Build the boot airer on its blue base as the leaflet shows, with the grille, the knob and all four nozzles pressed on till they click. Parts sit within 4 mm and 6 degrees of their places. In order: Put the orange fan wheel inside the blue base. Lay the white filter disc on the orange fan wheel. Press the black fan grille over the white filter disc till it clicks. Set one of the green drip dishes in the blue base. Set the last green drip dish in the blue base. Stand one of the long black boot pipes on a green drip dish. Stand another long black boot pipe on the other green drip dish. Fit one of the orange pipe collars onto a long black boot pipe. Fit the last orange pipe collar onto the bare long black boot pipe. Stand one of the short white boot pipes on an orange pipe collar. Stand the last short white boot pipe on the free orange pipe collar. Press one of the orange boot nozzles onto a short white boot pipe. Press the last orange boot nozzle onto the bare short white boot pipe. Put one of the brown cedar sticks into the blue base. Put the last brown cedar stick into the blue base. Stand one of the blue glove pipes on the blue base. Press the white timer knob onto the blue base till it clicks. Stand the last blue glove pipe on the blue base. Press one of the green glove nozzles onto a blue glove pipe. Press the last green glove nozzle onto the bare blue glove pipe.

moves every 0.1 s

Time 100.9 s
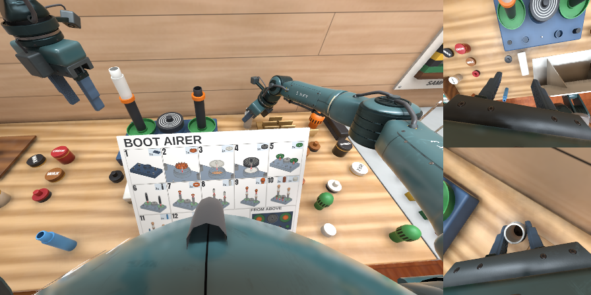C549 R528622399464588532566500576035e575553314 L424558336500600500594500467062e380517277 E497549

R496463498
R490452495499501500500
R484453490499502500500
R478453488500503499500e505468502
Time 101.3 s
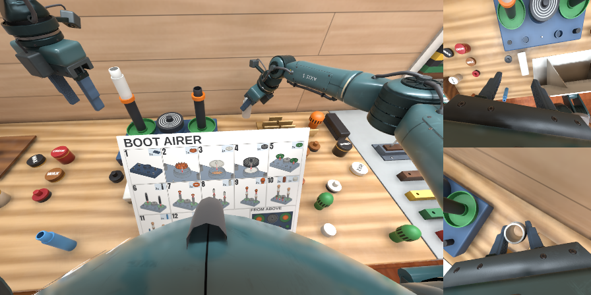C549 R524604397464588532567500574034e580543314 L424558336500600500594500467062e380517277 E497549

R476455487500504500500e501467501
R473456485499503500500e497473501
R471457485499503500500e493476501
R469460484500504500500e489476502
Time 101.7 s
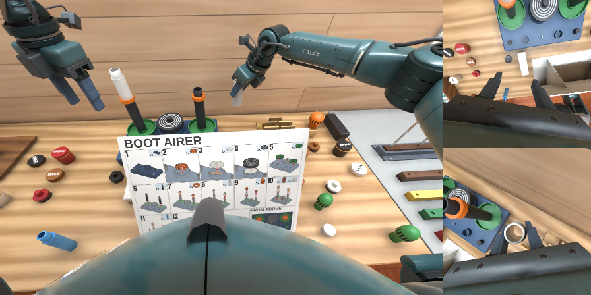C549 R512584391466588534571500571034e579531315 L424559336500600500594500467062e379517277 E497549

R468461484500504500500e486474501
R467461483500504500500e483475501
R466463482500504500500
R464467482500505500500
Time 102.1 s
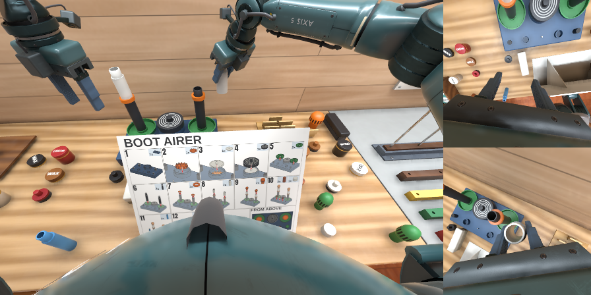C549 R498567384469588536575499566034e572519315 L424558336500600500594500467062e380517277 E497549

R464471482500505500500
R472484486500503500500
R482496491499502500500
R492502496
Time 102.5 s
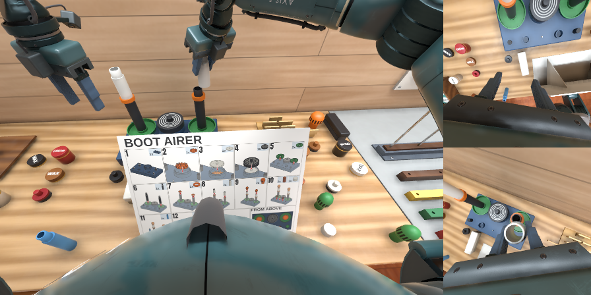C549 R486559378471588538579500561034e564514315 L424558336500600500594500467062e380517277 E497549

R497503498
hold
hold
hold
hold
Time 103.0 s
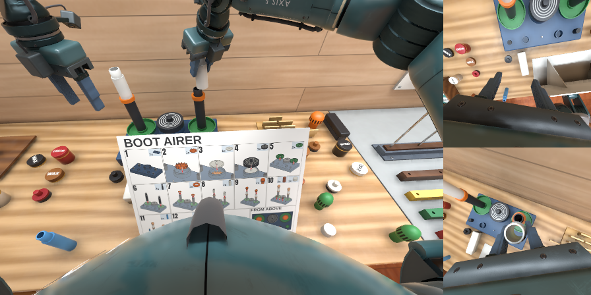C549 R485560377471588538579500561034e563514315 L424558336500600500594500467062e380517277 E497549

hold
R501500500
hold
hold
R500500500
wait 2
R494503508501500500508
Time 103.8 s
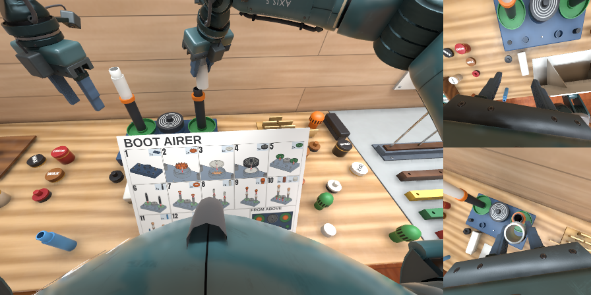C549 R485560377471588538579500561034e564514315 L424558336500600500594500467062e380517277 E497549

R488506516
R488510517
R491510513
R495510507
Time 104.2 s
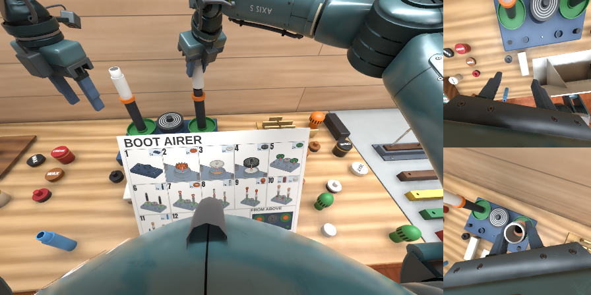C549 R481564383471588538579499561035e556518316 L424558336500600500594500467062e380517277 E497549

R498509502
R500510500
R501512500
R501513500
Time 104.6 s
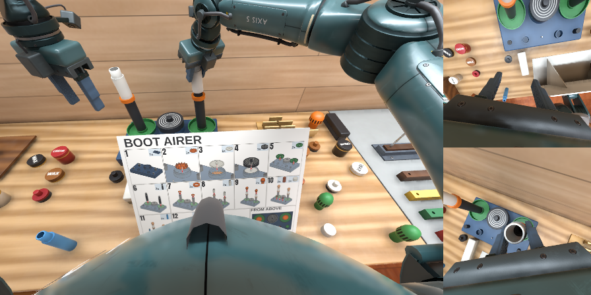C549 R480569384471588538579499561035e555520317 L424558336500600500594500467062e380517277 E497549

R500511500
R500506500
R500502500
hold
hold
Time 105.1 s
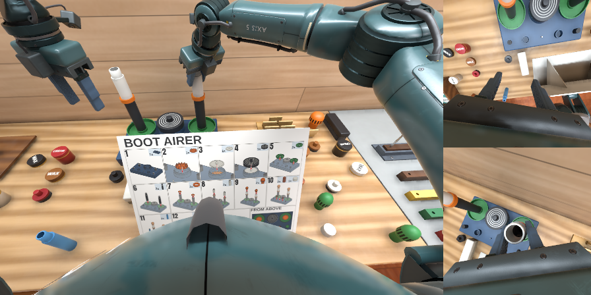C549 R480571384471588538579499561035e556521317 L424558336500600500594500467062e380517277 E497549

R500501501499501500517
R500500501
R500497500500500500500
R500492499
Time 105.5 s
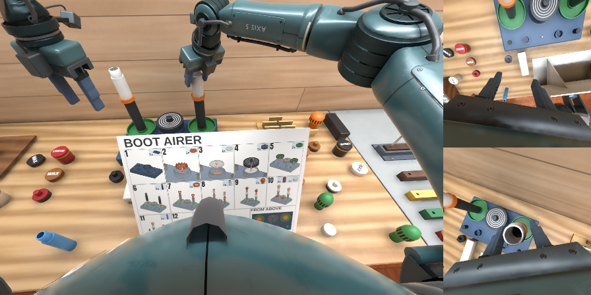C549 R480571384471588538580500561052e555521317 L424558336500600500594500467062e380517277 E497549

R500479499
R500465500500500500518
R502459500
R507464501500502500500
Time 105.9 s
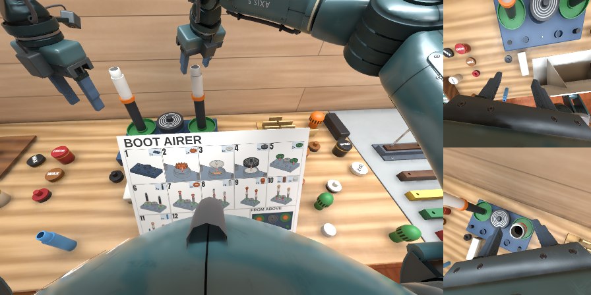C549 R481558384471588538579500561069e555516316 L424558336500600500594500467062e380517277 E497549

R522477503499507499500
R539492505499511499500
R548504507499513499500
R551512507498514499500
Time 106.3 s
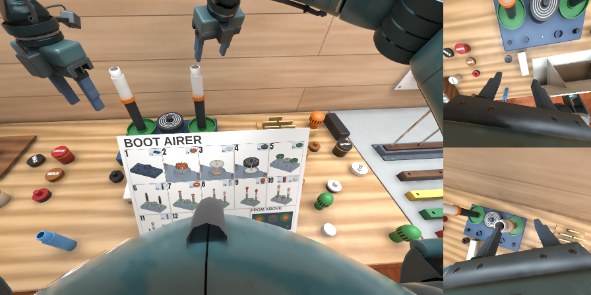C549 R495553386478588541588499548070e564512314 L424558336500600500594500467062e380517277 E497549

R550517506498514499500e532500495
R551519506498514499500
R550520506498514500500
R550522506498514500500
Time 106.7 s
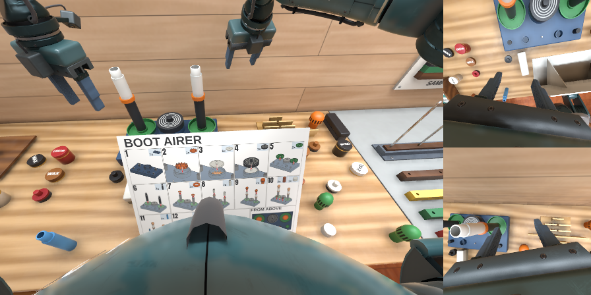C549 R518561389487590542596500529070e578513312 L424558336500600500594500467062e380517277 E497549

R548522506498514499500
R548522506498514499500
R547523506498513500500
R548524506498513500500
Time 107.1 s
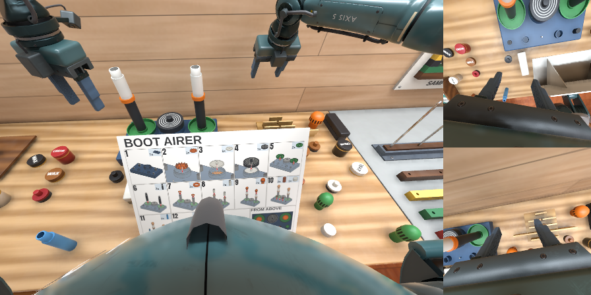C549 R539571391497591541600500508070e588518310 L424558336500600500594500467062e380517277 E497549

R548524506498513500500
R547524506499513500500
R546525505499514500500
R546525505499514500500e510507496
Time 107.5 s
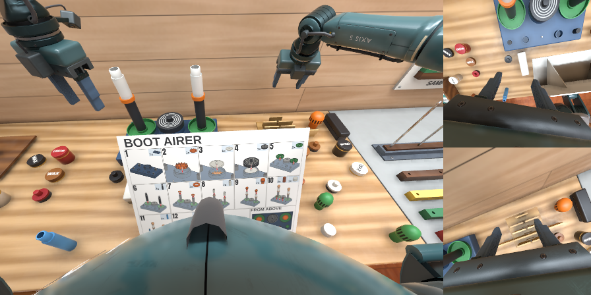C549 R560582393505592539599500487070e595523307 L424558336500600500594500467062e380517277 E497549

R546525505498513500500e508510497
R546524506498513500500e507514497
R546526505498513500500e505514498
R546527505499513500500e503515500
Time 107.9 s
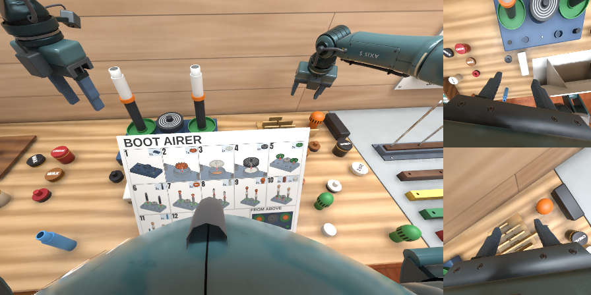C549 R580593395512593534595500468070e598528306 L424558336500600500594500467062e380517277 E497549

R545527505499513501500e500515501
R543527505499512501500
R536524505499510500500
R527519503499508500500
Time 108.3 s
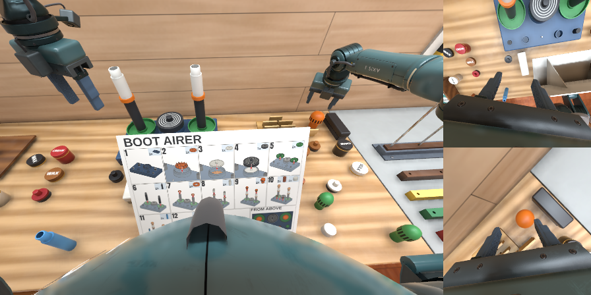C549 R599604397517594530587500451070e596535307 L424558336500600500594500467062e380517277 E497549

R514511501
R505503501
hold
hold
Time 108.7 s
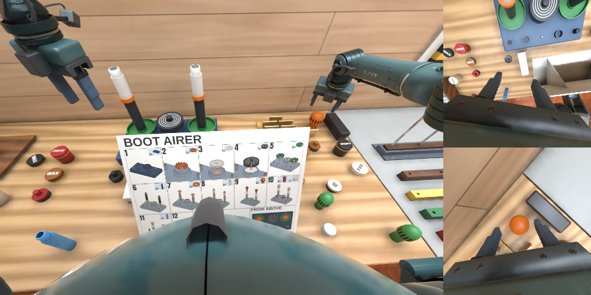C549 R603607397518594529586500448070e595537308 L424558336500600500594500467062e380517277 E497549

hold
R500500500
R501506500
R502517501
R502526502
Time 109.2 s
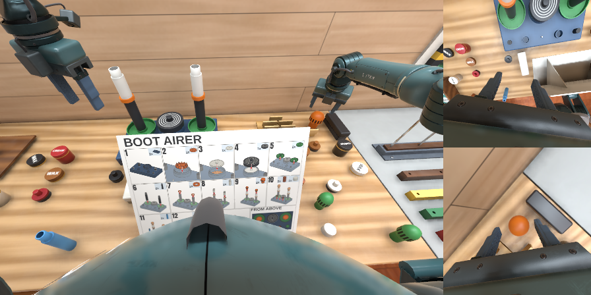C549 R603610397518594529586500448070e594540308 L424558336500600500594500467062e380517277 E497549

R501531502
R500530501
R500526500
R501518500500501500460
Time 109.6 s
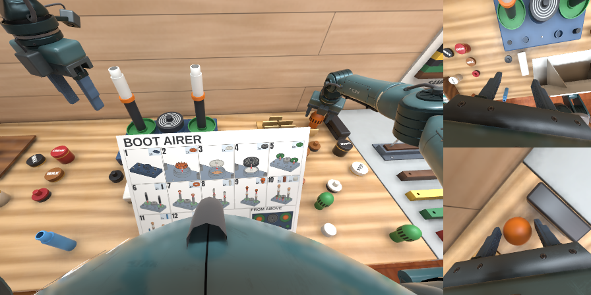C549 R604623397518594529586500449070e589548310 L424558336500600500594500467062e380517277 E497549

R500508501501501500460
R499502501501500500460
R500500500500500500460
R500500500500500500490
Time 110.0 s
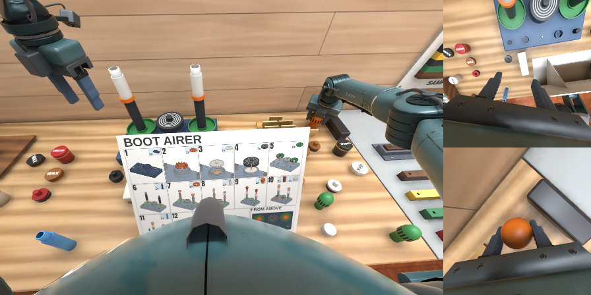C549 R604625398518594530585500448053e588549310 L424558336500600500594500467062e380517277 E497549

R500500500500500500490
R500500500500500500490
R500500500
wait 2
R498489499500499500505
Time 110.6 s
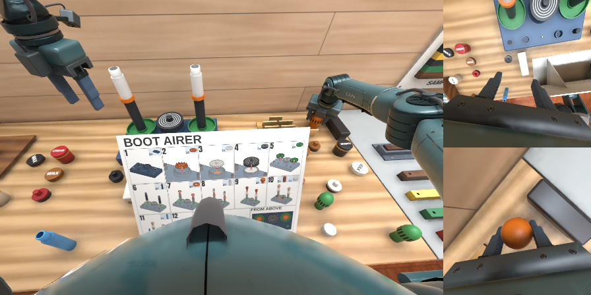C549 R603625398518594530585500448052e588549310 L424558336500600500594500467062e380517277 E497549

R493479498500498500500
R480472496500494500500
R466470493499490500500
R459468492499488500500
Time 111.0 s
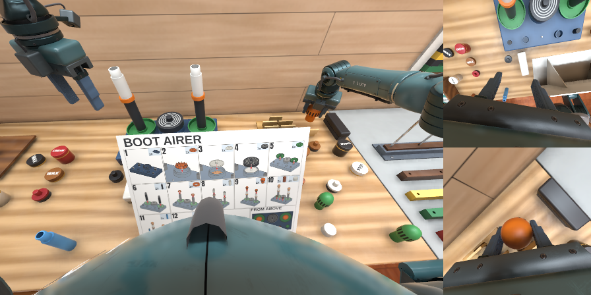C549 R593612396515594531591500458053e595540308 L424558336500600500594500467062e380517277 E497549

R456468492500487500500
R456470492500487500500
R455470492500487500500
R455470491499487500500
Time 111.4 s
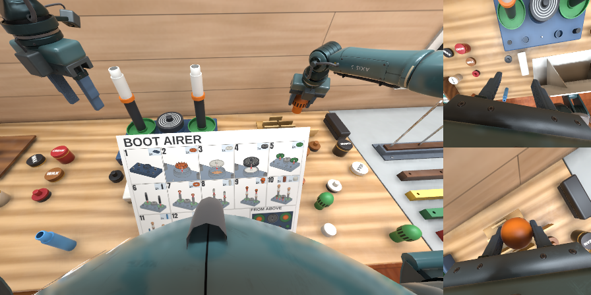C549 R573599393509594534597500476053e597531307 L424558336500600500594500467062e380517277 E497549

R455470491499486500500
R454470492500486500500e491482503
R454471492500487500500e488481504
R455472491500487500500
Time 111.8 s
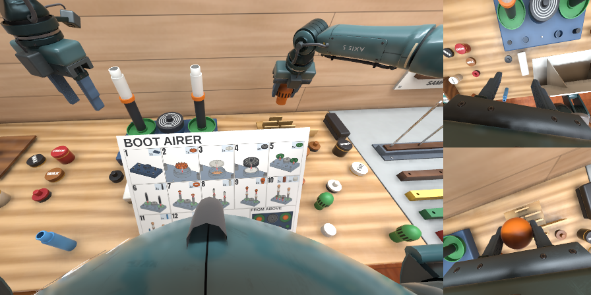C549 R553586389502594534600499497053e594524308 L424558336500600500594500467062e380517277 E497549

R454471491500486500500
R454471491499486500500
R455471492500487501500
R454472491500487501500
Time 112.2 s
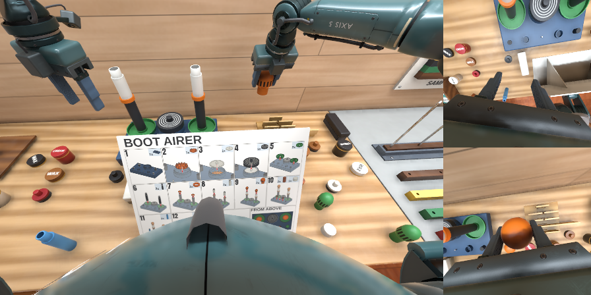C549 R533573385494594534598500517053e587518310 L424558336500600500594500467062e380517277 E497549

R454471491500487500500
R454471491500487500500
R454472491500486500500
R454472491500486500500
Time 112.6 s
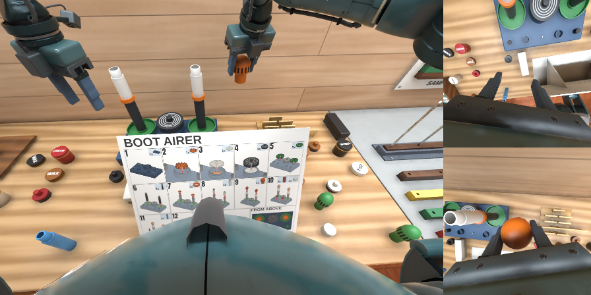C549 R512561382487594532593500538053e576513313 L424558336500600500594500467062e380517277 E497549

R453472491500486500500
R454473491500487500500
R455474491500487500500
R461479492500489500500
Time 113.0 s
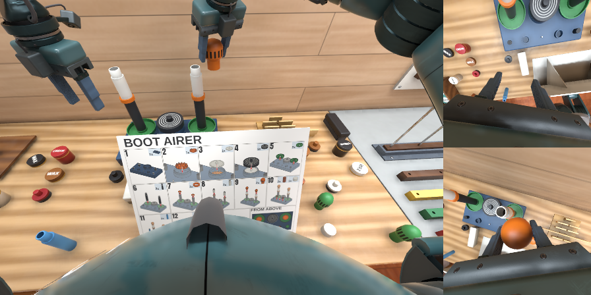C549 R492549378482594528583500555053e560509314 L424558336500600500594500467062e380517277 E497549

R470485494500491500500
R483492497501495501500
R493496499501498501500
R499499500500499500500
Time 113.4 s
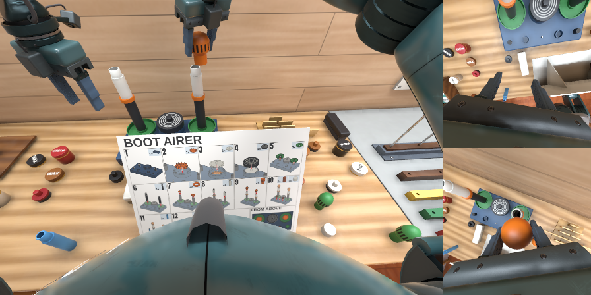C549 R485546377479594527579500561053e553508313 L424558336500600500594500467062e380517277 E497549

R500500500
hold
hold
R497502505500500500490
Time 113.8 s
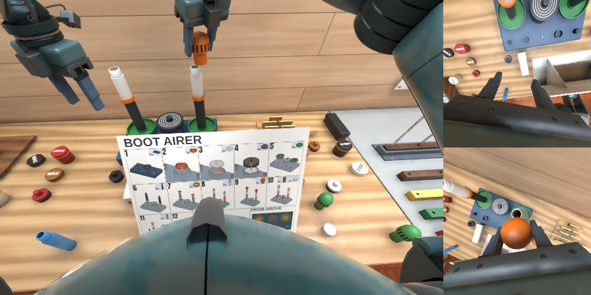C549 R485546377479594527579500561053e553508313 L424558336500600500594500467062e380517277 E497549

R492504510
R489506513
R489507514
R492508511
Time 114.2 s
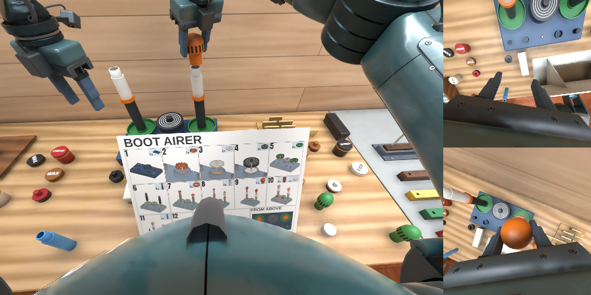C549 R481549382479594527579500561052e543511313 L424558336500600500594500467062e380517277 E497549

R495509507
R498509504
R499509501
R500510500
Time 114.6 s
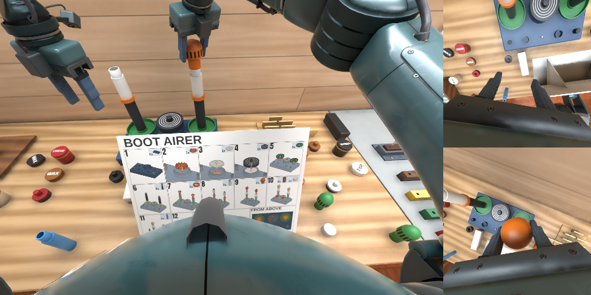C549 R480553384479594527579500561052e541514314 L424558336500600500594500467062e380517277 E497549

R500510500
R500507500
hold
hold
R500510501
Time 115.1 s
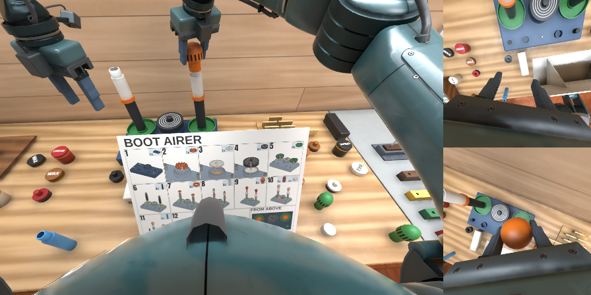C549 R480554384479594528579500561052e542514314 L424558336500600500594500467062e380517277 E497549

R500514501
R500517501
R499516501
R499520502
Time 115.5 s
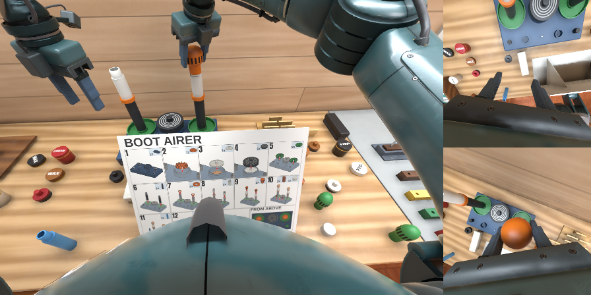C549 R480556384479593528579500561052e543515315 L424558336500600500594500467062e379517277 E497549

R499524503
R499524503
R499518502
R500511501
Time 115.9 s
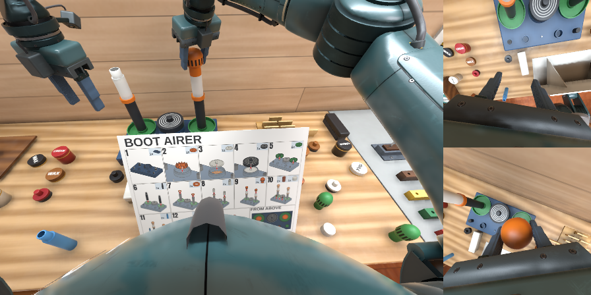C549 R480558384478593528579500561052e543516316 L424558336500600500594500467062e379517277 E497549

R500504501
R500502501
hold
hold
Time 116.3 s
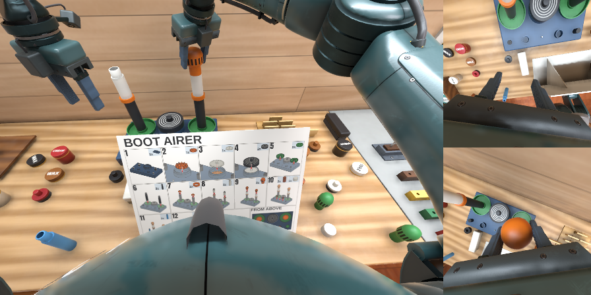C549 R480557384479594527579500561052e543516315 L424558336500600500594500467062e380517277 E497549

hold
R500501500500500500518
R500500500
R501498500
